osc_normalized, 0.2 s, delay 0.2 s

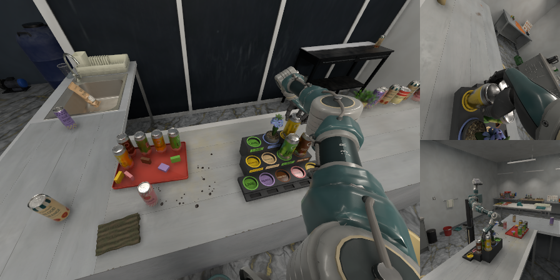R 470 -691 223, -1 2 -100, -69 -72 -1, 51, tips 14 13 124, 24 78 125, 7 79 126, -10 43 56, -22 41 51. Base. Head -28 46. Camera 125 -46 718, 61 -32 -72, -47 -88 0

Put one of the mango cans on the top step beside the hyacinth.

[0.000, 0.000, 0.000, 0.000, 0.000, 0.000, -0.09, -0.006, -0.115, 0.013, 0.006, 0.051, 0.001, 0.000, 0.064, 0.013, 0.000, 0.000, 0.000, 0.000, 0.000, 0.000, 0.000, 0.000, 0.000, 0.000, 0.000]
